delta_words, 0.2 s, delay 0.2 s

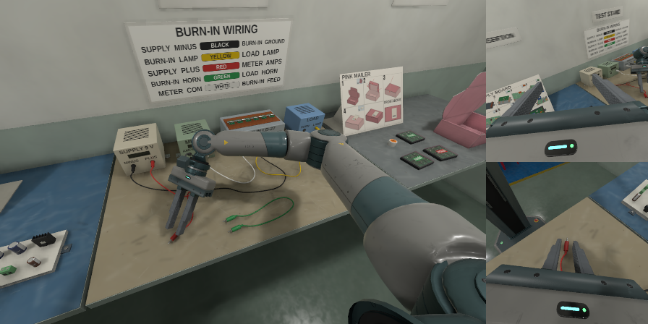R -194 505 304, -34 72 -60, -87 0 49, 29. L -626 216 83, 4 7 100, 99 11 -5, 128. Base. Head -22 40. Camera 543, 0 65 76, 100 0 0

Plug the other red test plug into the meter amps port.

R left 2 down 19 near 3 tipaway 0 L right 0 tipaway 0 B500500500
